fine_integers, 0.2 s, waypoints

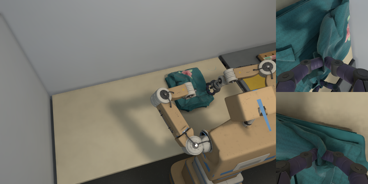R 487 -107 78, 37 8 -93, -92 -12 -37, 0, tips 0 -11 144, 0 5 142. L 500 65 157, 61 -36 -70, 64 -29 71, 0, tips 0 10 144, 0 -5 142. Base. Camera -339 654 1409, 58 -15 -80, -28 -96 -3
48731,-10744,7766,-21248,18448,-3231,0,0,-1145,14408,0,451,14159,50013,6498,15722,20364,12746,4676,0,0,997,14372,0,-471,14242,0,0,0

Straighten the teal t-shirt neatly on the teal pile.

48359,-10811,8592,-20907,18141,-3661,0,0,1340,12999,0,-2453,12260,50046,6497,15681,20428,12734,4649,0,0,-1393,12974,0,2387,12313,9,-37,-2
